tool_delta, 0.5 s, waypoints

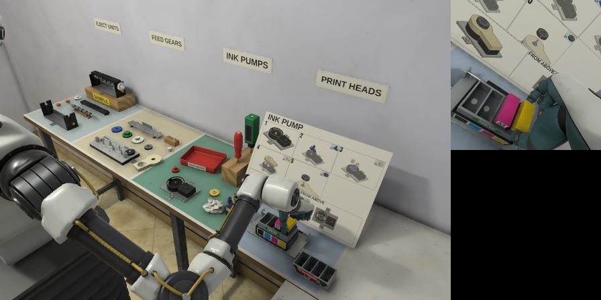R 173 718 692, -2 100 1, 62 0 78, 26, tips 15 20 124, 14 75 125, 6 45 63, -10 42 56, -22 42 51. Base. Camera 803, -1 55 83, 100 2 0

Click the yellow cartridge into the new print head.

R500500514500500500485t504541483i508455481m500500500r499500500l501499501 B500500500
